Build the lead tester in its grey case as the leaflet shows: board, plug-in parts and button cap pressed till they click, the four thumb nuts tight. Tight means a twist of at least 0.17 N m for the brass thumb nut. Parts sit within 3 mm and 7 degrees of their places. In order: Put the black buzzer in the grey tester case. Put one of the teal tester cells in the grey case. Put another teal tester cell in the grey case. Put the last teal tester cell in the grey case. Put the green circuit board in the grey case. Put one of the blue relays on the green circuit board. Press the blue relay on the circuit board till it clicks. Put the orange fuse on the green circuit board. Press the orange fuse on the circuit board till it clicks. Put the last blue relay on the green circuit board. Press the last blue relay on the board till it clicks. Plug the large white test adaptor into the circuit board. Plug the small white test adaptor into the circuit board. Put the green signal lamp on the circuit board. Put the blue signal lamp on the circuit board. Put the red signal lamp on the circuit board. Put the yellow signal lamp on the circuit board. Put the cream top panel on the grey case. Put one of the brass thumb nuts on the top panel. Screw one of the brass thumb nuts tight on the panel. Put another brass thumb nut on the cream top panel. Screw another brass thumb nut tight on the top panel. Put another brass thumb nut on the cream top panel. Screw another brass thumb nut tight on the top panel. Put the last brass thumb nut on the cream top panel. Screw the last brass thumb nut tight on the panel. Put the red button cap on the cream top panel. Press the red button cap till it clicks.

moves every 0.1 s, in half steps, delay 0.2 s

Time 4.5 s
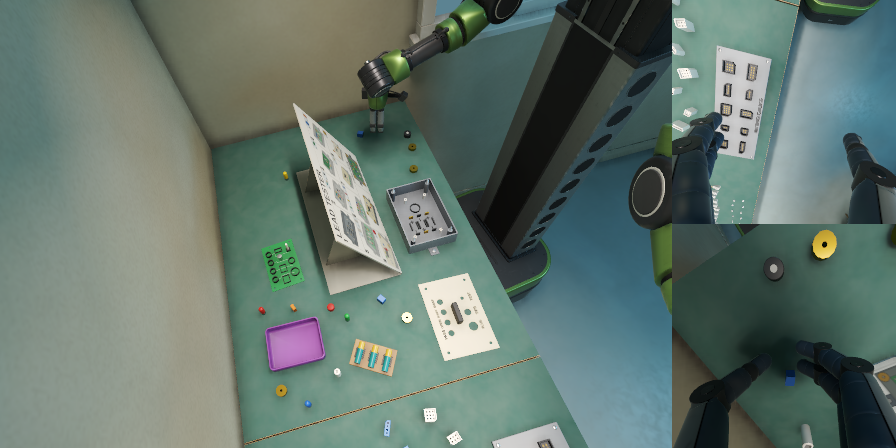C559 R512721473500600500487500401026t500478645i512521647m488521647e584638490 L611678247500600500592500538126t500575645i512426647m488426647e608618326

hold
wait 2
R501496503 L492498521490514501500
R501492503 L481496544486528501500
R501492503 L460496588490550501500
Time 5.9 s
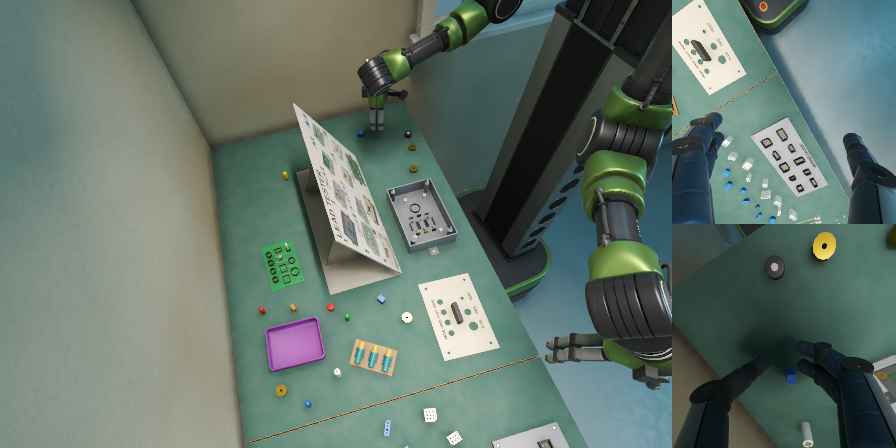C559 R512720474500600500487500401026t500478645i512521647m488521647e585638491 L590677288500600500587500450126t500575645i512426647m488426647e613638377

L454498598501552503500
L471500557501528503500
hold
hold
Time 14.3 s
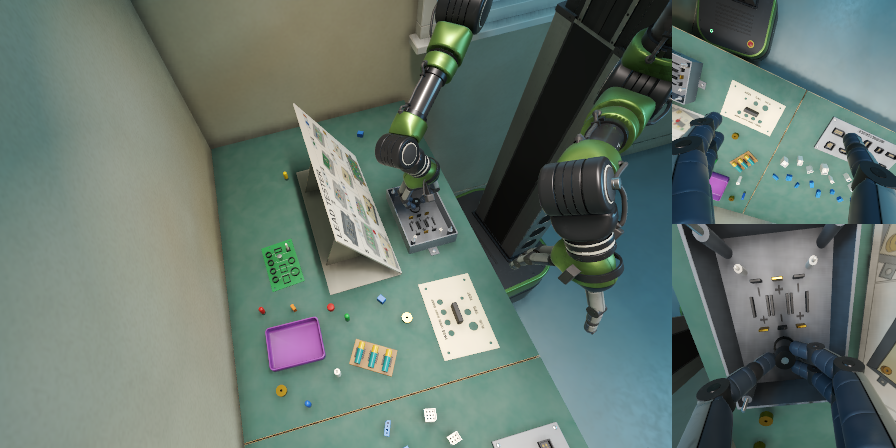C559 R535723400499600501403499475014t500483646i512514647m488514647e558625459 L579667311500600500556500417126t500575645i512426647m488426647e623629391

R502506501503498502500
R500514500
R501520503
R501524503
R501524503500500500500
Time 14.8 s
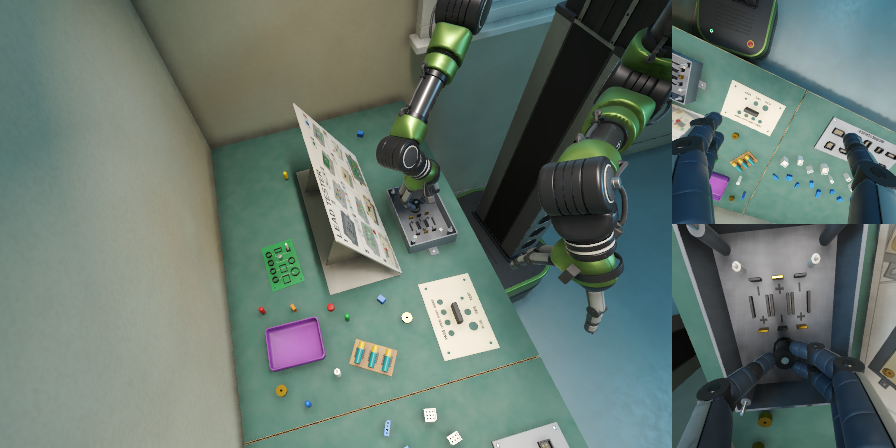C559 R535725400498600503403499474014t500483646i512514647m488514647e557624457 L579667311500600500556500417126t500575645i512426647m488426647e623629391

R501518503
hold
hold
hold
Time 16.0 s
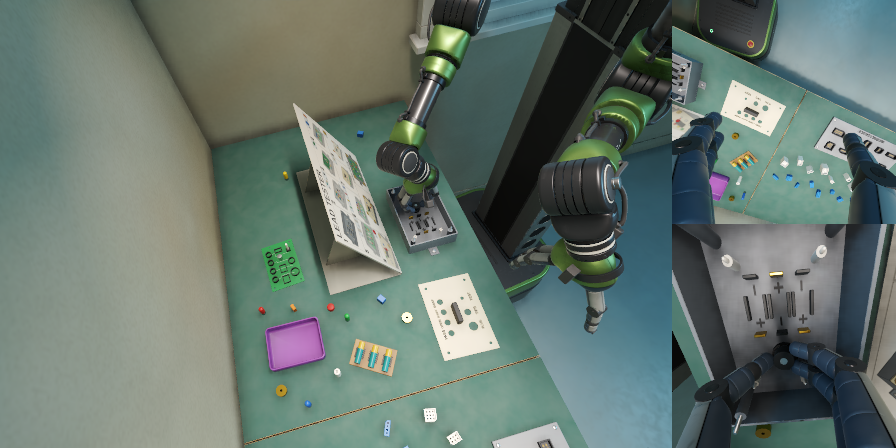C559 R535728400498600503403499474018t500480646i512515645m488515646e556622454 L579667311500600500556500417126t500575645i512426647m488426647e623630391

Rt500499500i500509502m500509501
Ri500503501m500502500
Ri500499500m500499500
hold
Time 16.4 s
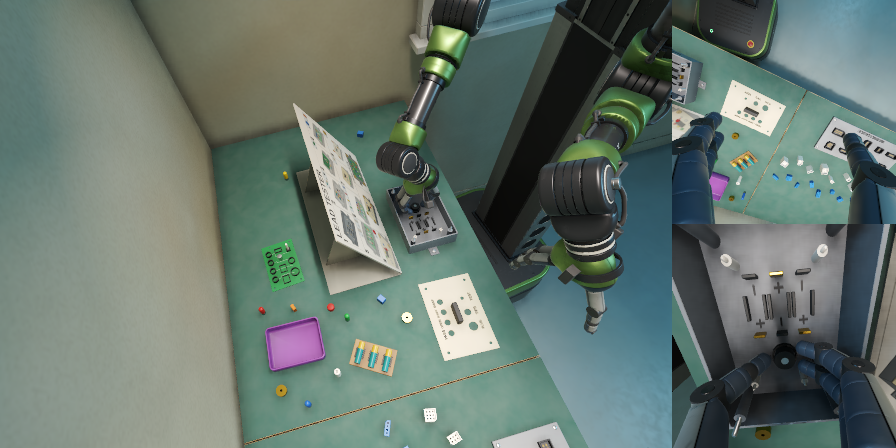C559 R535729400498600503403499474028t500477646i512523647m488523647e556622454 L579667311500600500556500417126t500575645i512426647m488426647e623630391

hold
R502472501m500499500
R497444501500498500500
R482410499499484497500
R461396496497466498500t500496500i500504500m500504500
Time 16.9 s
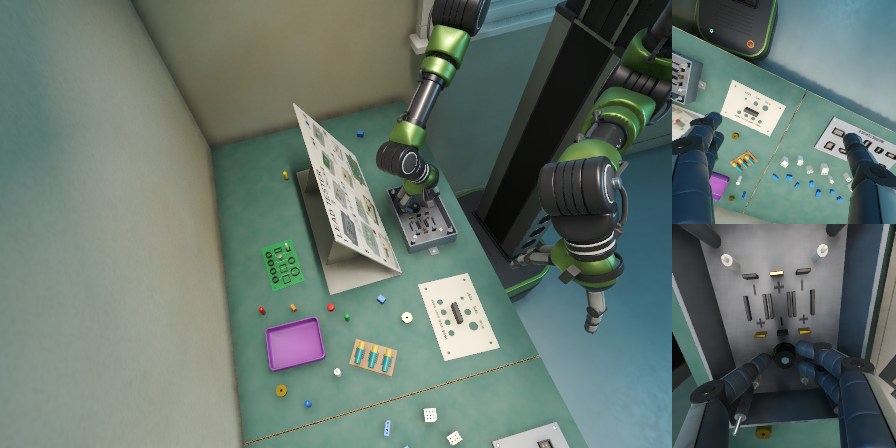C559 R535726400498600503403499474027t500477646i512521647m488521647e557624457 L579667311500600500556500417126t500575645i512426647m488426647e623629391

R422414487488436505500t500493500i500507500m500507500
R393446481481410510500t500494500
R383462478480392511500
R393460482482384511500
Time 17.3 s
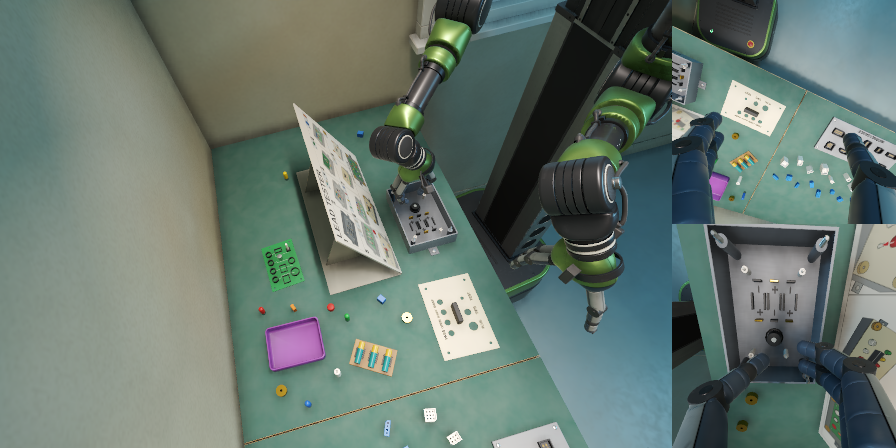C559 R527711398497600497412496452035t500473646i512525647m488526647e556624458 L580667311500600500556500417126t500575645i512426647m488426647e623629391

R411444485487380511500
R429432491491380508500
R442420492501380503500
R448412493509380496500
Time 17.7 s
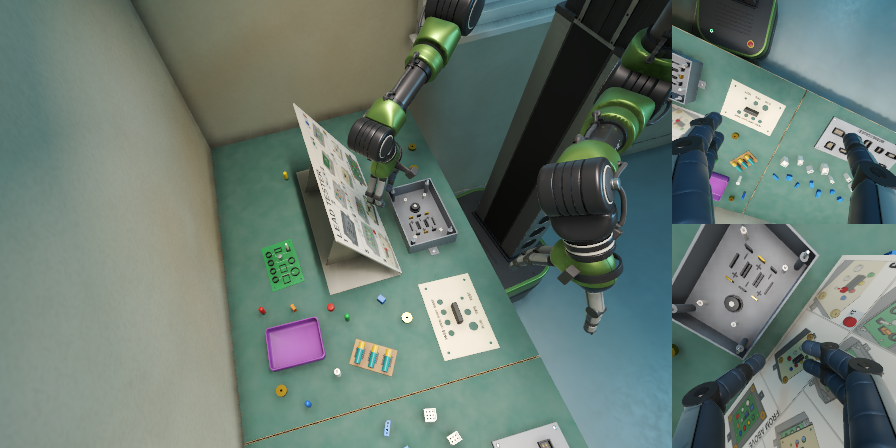C559 R509704395498599484462484409040t500471646i512528647m488528647e552622455 L579668311500600500556500417126t500575645i512426647m488426647e623629391

R454404492515382486500
R457396491519384476500
R457388491516388465500
R453384493510392459500
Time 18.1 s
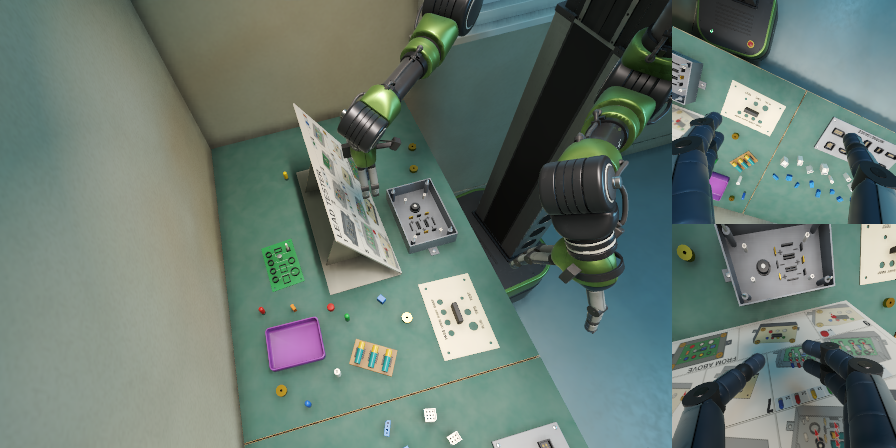C559 R500689393513599491530487406040t500471646i512528647m488528647e548618449 L580667311500600500556500417126t500575645i512426647m488426647e623629391

R446386497494392459500
R436392495477392464500
R413408494464392467500
R394426491460396470500
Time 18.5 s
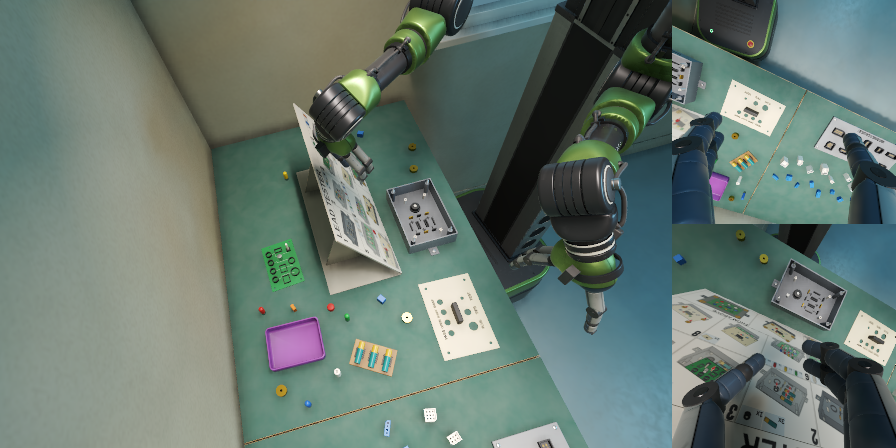C559 R492670392535593509578476442040t500471646i512528647m488528647e540612444 L579668311500600500556500417126t500575645i512426647m488426647e623629391

R382456492462408473500
R387482492466426478500
R413500494475450483500
R444506497483470490500
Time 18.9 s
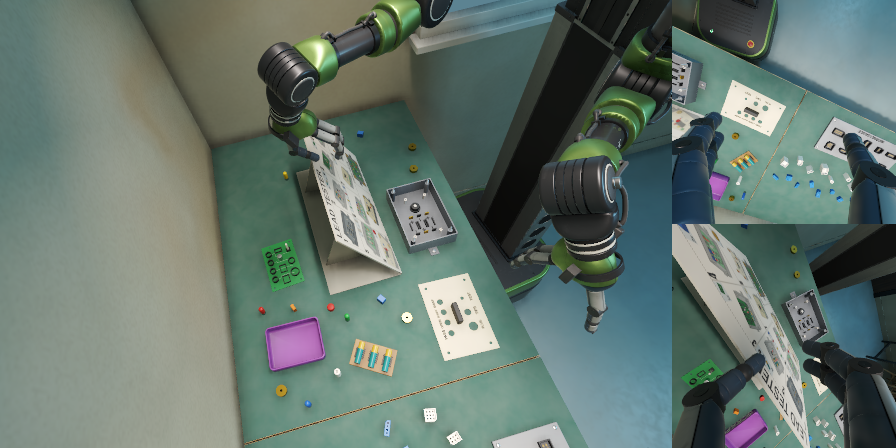C559 R474658390545588513589454502040t500471646i512528647m488528647e526602441 L579667311500600500556500417126t500575645i512426647m488426647e623629391

R474506501
hold
hold
hold
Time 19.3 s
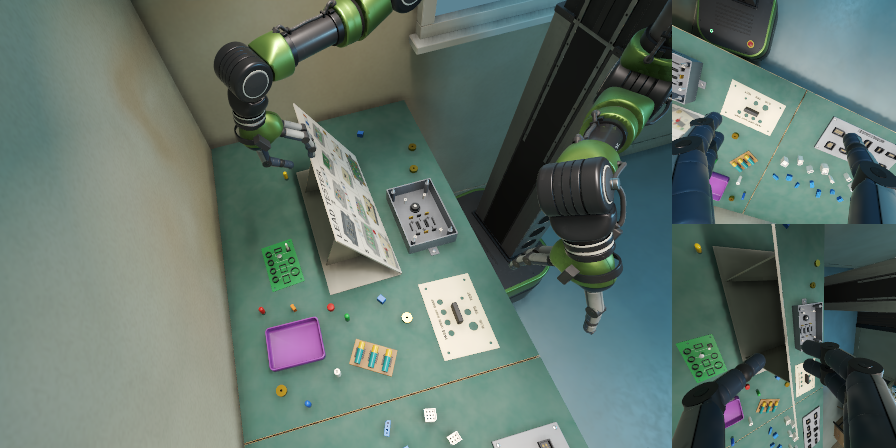C559 R464659389549586514583449522040t500471646i512528647m488528647e519596440 L579668311500600500556500417126t500575645i512426647m488426647e623629392

R502498501500500500500
hold
hold
R502500504
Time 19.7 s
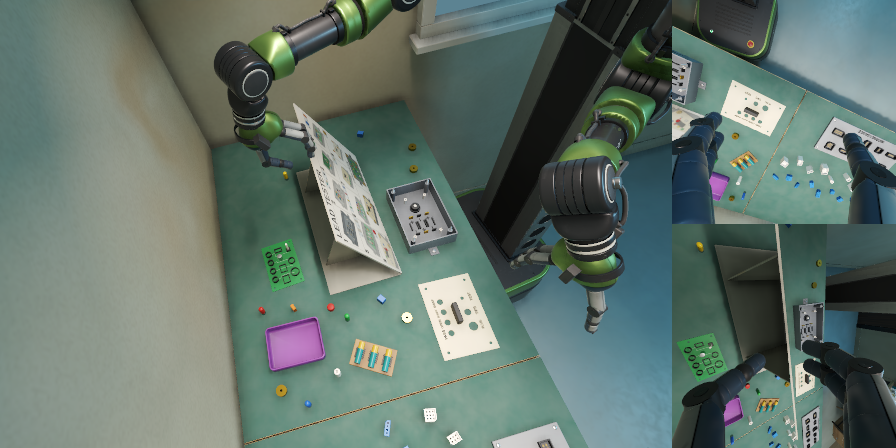C559 R464659389548586513584450522040t500471646i512528647m488528647e519596440 L579667311500600500556500417126t500575645i512426647m488426647e623629391

hold
hold
hold
hold
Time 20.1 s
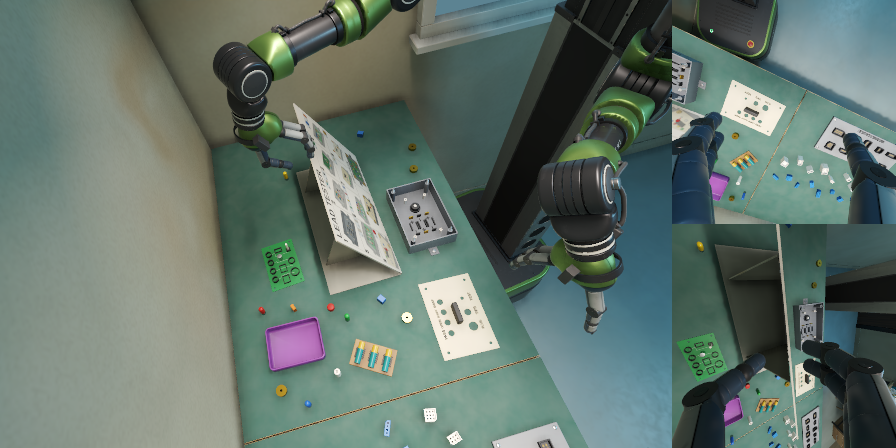C559 R464659389548586514583450522040t500471646i512528647m488528647e519596440 L579667311500600500556500417126t500575645i512426647m488426647e623629392

hold
R509506505
R518518508
R531538511
R537552512
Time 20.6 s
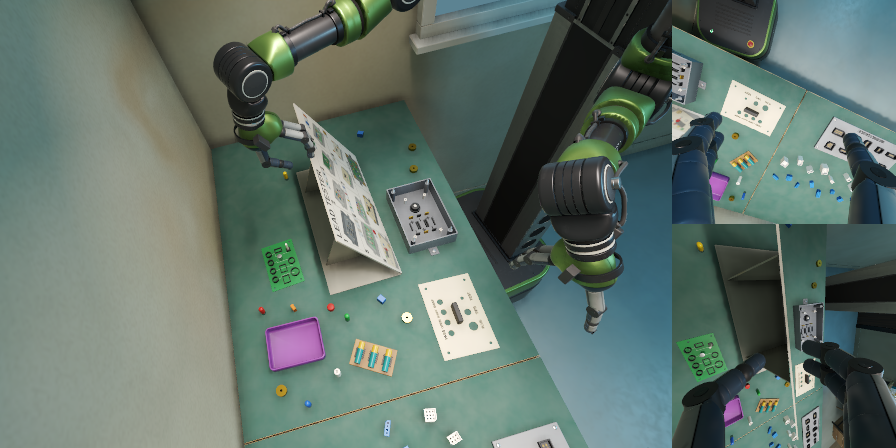C559 R465660389548586514583450522040t500471646i512528647m488528647e520597441 L579667311500600500556500417126t500575645i512426647m488426647e623629391

R537552512
R527542509
R515522506
R507510504
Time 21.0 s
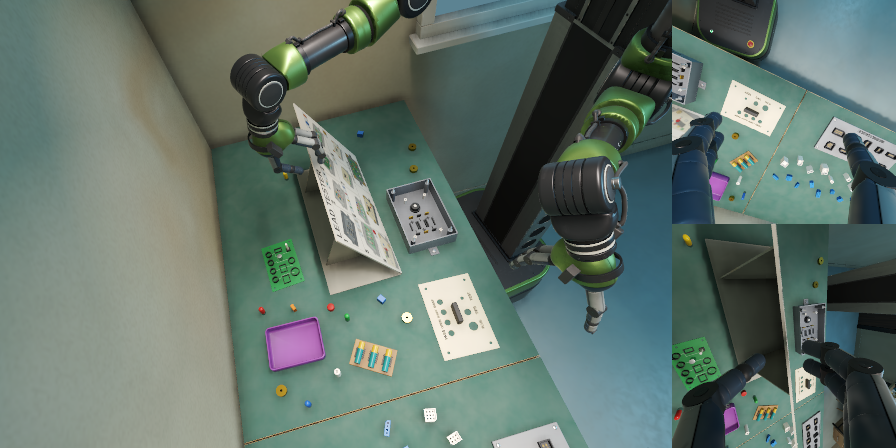C559 R470668391549586514583450522040t500471646i512528647m488528647e524602443 L579667311500600500556500417126t500575645i512426647m488426647e623629392

hold
Rt500505500i500495500m500495500
Rm500494500
Rt500505500i500495500
